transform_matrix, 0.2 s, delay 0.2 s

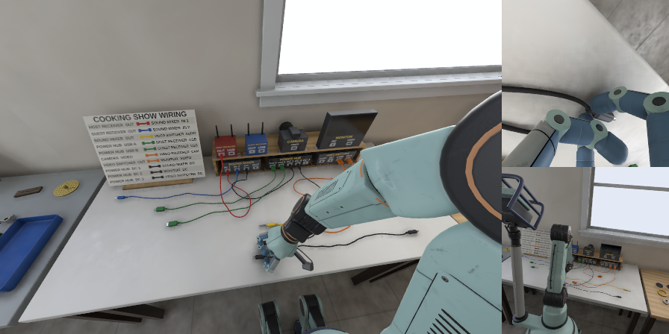R 233 123 -1, -5 39 -92, -13 91 39, 21, tips 0 28 100, 12 7 133, -12 7 133. Base. Head -8 45. Camera 61 199 596, 70 -10 -71, -14 -99 0
matrix: -0.990 -0.131 -0.047 0.233 -0.139 0.911 0.387 0.123 -0.007 0.390 -0.921 -0.001; gripper: 0.021; thumb: 0.000 0.028 0.100; index: 0.012 0.007 0.133; middle: -0.012 0.007 0.133
base: 0.000 0.000 0.000
head: -0.139 0.786

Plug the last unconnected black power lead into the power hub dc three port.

gripper: 0.004; thumb: 0.000 0.028 0.101; index: 0.006 0.003 0.134; middle: -0.003 0.002 0.129
head: -0.139 0.788
